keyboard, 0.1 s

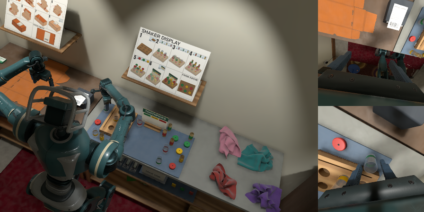R -175 1491 1205, 0 100 0, -27 0 96, 52. L -527 1264 1138, 0 100 0, 92 0 -39, 110. Base. Camera 1566, 9 77 63, 99 -12 0

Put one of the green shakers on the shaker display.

R> f1 x24
